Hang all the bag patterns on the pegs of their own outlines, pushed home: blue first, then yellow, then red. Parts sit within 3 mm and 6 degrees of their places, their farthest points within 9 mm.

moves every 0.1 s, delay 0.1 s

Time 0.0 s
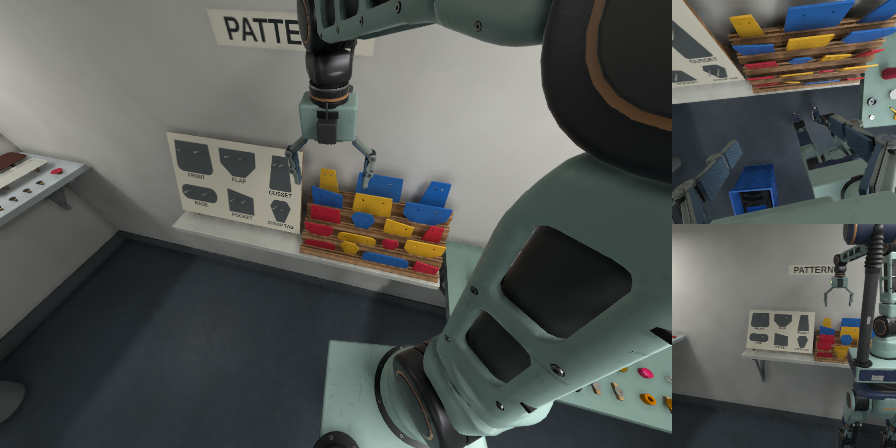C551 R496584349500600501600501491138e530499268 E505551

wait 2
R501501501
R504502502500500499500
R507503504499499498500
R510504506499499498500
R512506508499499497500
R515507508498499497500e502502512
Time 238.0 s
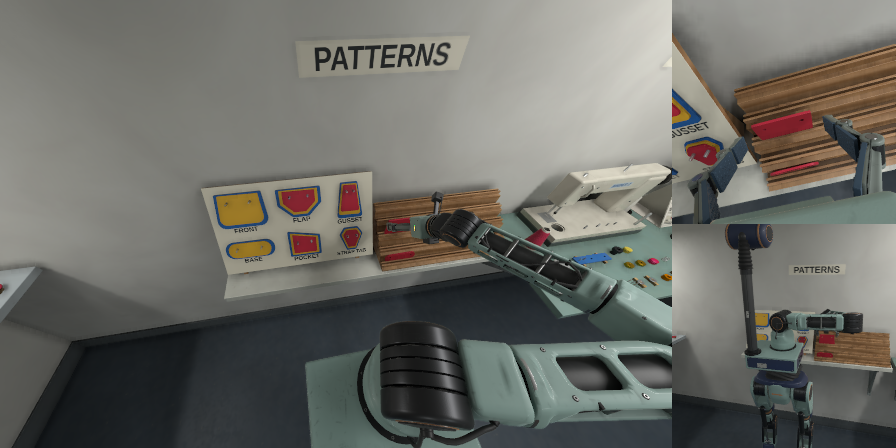C548 R563647382488571569599500517123e618583261 E490548

hold
hold
R498503503
R497507507
R498510510
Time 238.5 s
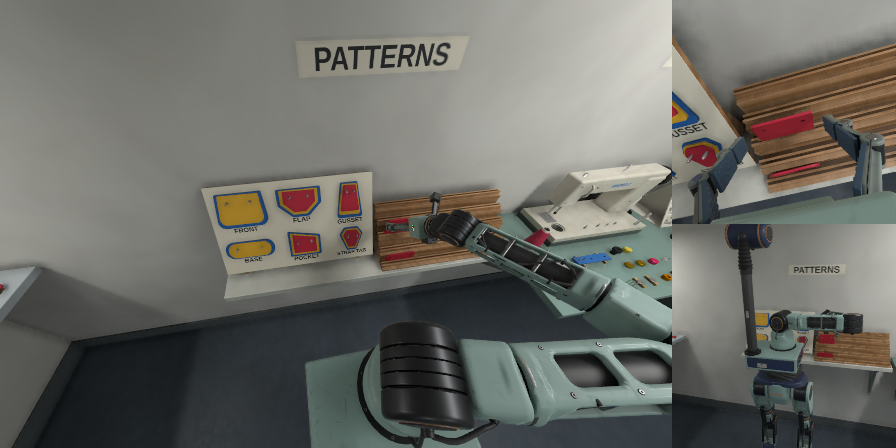C548 R562649384488571569599500517123e618584263 E490548

R499511511
R498510509
R498508507e501513506
R499504505e501509503
R500501502e500503502
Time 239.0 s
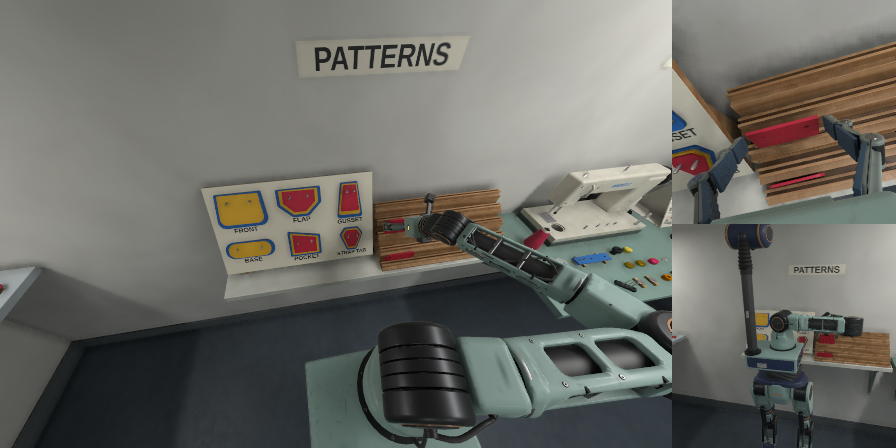C548 R561653388488571569599500517123e618590268 E490548

hold
R500500500500500500475
hold
hold
hold
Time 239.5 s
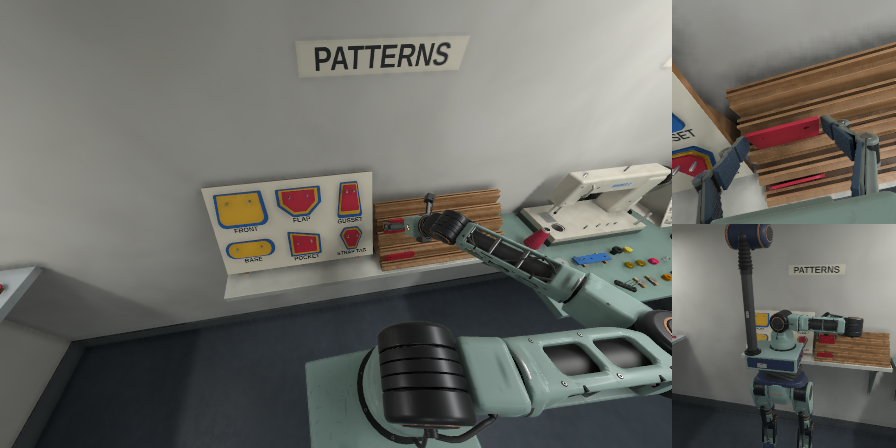C548 R561653388488571569599500517111e618590268 E490548

hold
hold
hold
hold
hold
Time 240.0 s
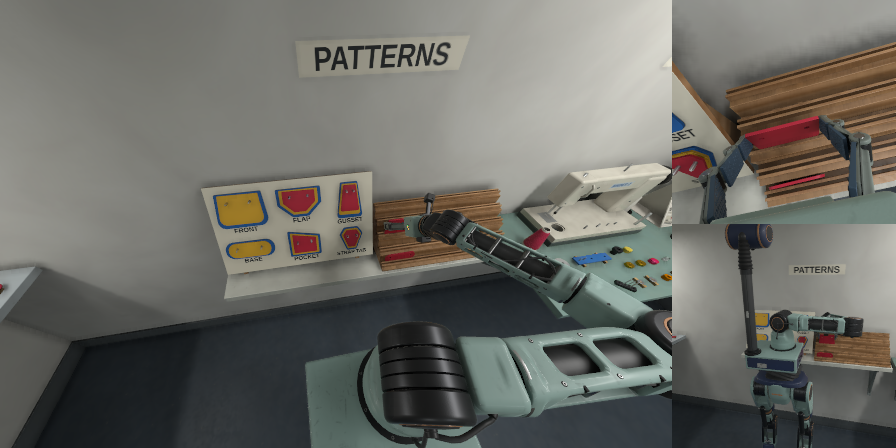C548 R561653388488571569599500517110e618590268 E490548

hold
R500494500
R500485500
R498474499
R494465497
R486459495499500500500
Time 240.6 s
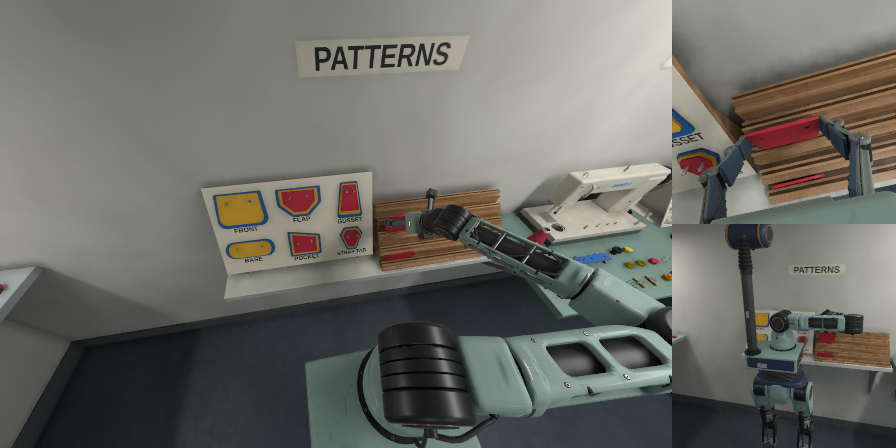C548 R560645388488571569599500517110e618581267 E490548

R478457492496500500500
R469460488494500499500
R462466486492500498500e488461523
R457472485492500498500e486466528
R454476485492500499500e483468531
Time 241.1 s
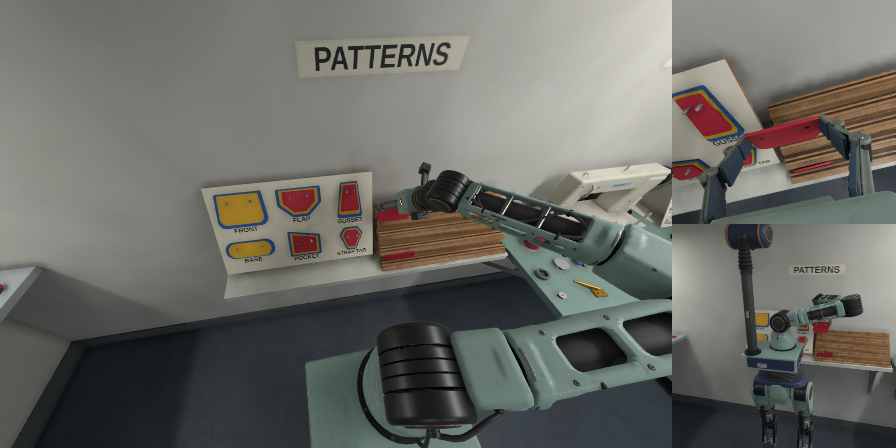C548 R545624382490578562599500516110e612560277 E490548

R454480484493499499500
R452483483493499499500
R451485484494500500500
R450487485495500500500e473477534
R450489485495500500500e470479534
